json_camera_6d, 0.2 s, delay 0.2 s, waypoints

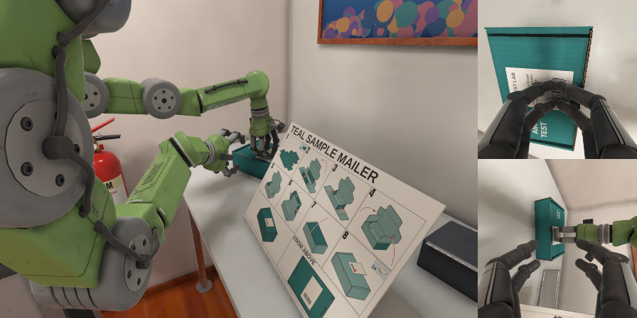R -15 -18 810, 43 -2 90, 22 -97 -13, 59, tips 18 -37 147, 18 38 147, -18 38 147, -18 -38 147. L 98 -18 984, 18 84 51, -69 48 -55, 0, tips 18 6 145, 18 -10 147, -18 -10 147, -18 7 145. Base. Camera 490, -7 -91 -42
{"right": {"position": [-0.015, -0.018, 0.810], "rotation": [-0.874, -0.255, 0.414, 0.222, -0.967, -0.128], "gripper": 0.059, "thumb": [0.018, -0.037, 0.147], "index": [0.018, 0.038, 0.147], "middle": [-0.018, 0.038, 0.147], "ring": [-0.018, -0.038, 0.147]}, "left": {"position": [0.098, -0.018, 0.984], "rotation": [0.704, 0.254, -0.663, -0.688, 0.477, -0.547], "gripper": 0.000, "thumb": [0.018, 0.006, 0.145], "index": [0.018, -0.010, 0.147], "middle": [-0.018, -0.010, 0.147], "ring": [-0.018, 0.007, 0.145]}, "base": [0.000, 0.000, 0.000]}

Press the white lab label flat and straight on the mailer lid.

{"right": {"position": [-0.014, -0.018, 0.812], "rotation": [-0.875, -0.254, 0.413, 0.220, -0.967, -0.127], "gripper": 0.059, "thumb": [0.018, -0.038, 0.147], "index": [0.018, 0.038, 0.147], "middle": [-0.018, 0.038, 0.147], "ring": [-0.018, -0.038, 0.147]}, "left": {"position": [0.098, -0.014, 0.986], "rotation": [0.695, 0.257, -0.671, -0.700, 0.453, -0.552], "gripper": 0.030, "thumb": [0.019, 0.030, 0.147], "index": [0.018, -0.024, 0.146], "middle": [-0.018, -0.024, 0.146], "ring": [-0.018, 0.028, 0.148]}, "base": [0.000, 0.000, 0.000]}
